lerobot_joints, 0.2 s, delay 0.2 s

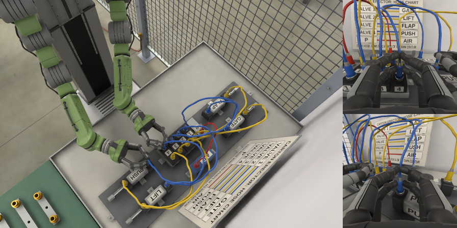R joints 14 0 26 56 114 -50 -1, 695 -179 103, 88 47 2, 47 -88 0, 0, tips 18 -7 147, 18 8 147, -18 12 146, -18 -11 146. L joints -38 9 35 30 56 49 13, 687 -83 102, 100 1 2, 1 -100 0, 0, tips 18 6 147, 18 -8 147, -18 -12 146, -18 11 146. Torso joints 748. Base. Camera 948 -293 1159, -29 28 -91, 67 74 1
{"right_j1.pos": 14.0, "right_j2.pos": -0.2, "right_j3.pos": 26.1, "right_j4.pos": 56.0, "right_j5.pos": 113.9, "right_j6.pos": -49.7, "right_j7.pos": -0.5, "right_grip.pos": 0, "right_thumb_x.pos": 18.3, "right_thumb_y.pos": -6.5, "right_thumb_z.pos": 147.1, "right_index_x.pos": 18.4, "right_index_y.pos": 7.6, "right_index_z.pos": 146.7, "right_middle_x.pos": -18.4, "right_middle_y.pos": 11.6, "right_middle_z.pos": 145.7, "right_ring_x.pos": -18.4, "right_ring_y.pos": -11.5, "right_ring_z.pos": 145.6, "left_j1.pos": -38.5, "left_j2.pos": 8.8, "left_j3.pos": 34.7, "left_j4.pos": 30.2, "left_j5.pos": 56.4, "left_j6.pos": 48.9, "left_j7.pos": 13.4, "left_grip.pos": 0, "left_thumb_x.pos": 18.3, "left_thumb_y.pos": 5.8, "left_thumb_z.pos": 147.0, "left_index_x.pos": 18.4, "left_index_y.pos": -8.0, "left_index_z.pos": 147.5, "left_middle_x.pos": -18.4, "left_middle_y.pos": -11.7, "left_middle_z.pos": 146.3, "left_ring_x.pos": -18.4, "left_ring_y.pos": 11.3, "left_ring_z.pos": 146.2, "t1.pos": 747.5, "forward.pos": 0.0, "left.pos": 0.0, "turn_left.pos": 0.0}

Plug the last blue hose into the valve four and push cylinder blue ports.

{"right_j1.pos": 15.3, "right_j2.pos": -2.5, "right_j3.pos": 27.0, "right_j4.pos": 57.7, "right_j5.pos": 113.6, "right_j6.pos": -51.2, "right_j7.pos": 0.7, "right_grip.pos": 21, "right_thumb_x.pos": 18.3, "right_thumb_y.pos": -22.1, "right_thumb_z.pos": 146.2, "right_index_x.pos": 18.4, "right_index_y.pos": 22.3, "right_index_z.pos": 146.1, "right_middle_x.pos": -18.4, "right_middle_y.pos": 21.4, "right_middle_z.pos": 146.6, "right_ring_x.pos": -18.4, "right_ring_y.pos": -21.4, "right_ring_z.pos": 146.5, "left_j1.pos": -39.4, "left_j2.pos": 6.0, "left_j3.pos": 36.6, "left_j4.pos": 31.6, "left_j5.pos": 57.1, "left_j6.pos": 49.8, "left_j7.pos": 12.2, "left_grip.pos": 20, "left_thumb_x.pos": 18.3, "left_thumb_y.pos": 22.2, "left_thumb_z.pos": 146.4, "left_index_x.pos": 18.4, "left_index_y.pos": -21.9, "left_index_z.pos": 146.1, "left_middle_x.pos": -18.4, "left_middle_y.pos": -21.3, "left_middle_z.pos": 146.2, "left_ring_x.pos": -18.4, "left_ring_y.pos": 21.8, "left_ring_z.pos": 146.2, "t1.pos": 748.0, "forward.pos": 0.1, "left.pos": 0.1, "turn_left.pos": 0.0}
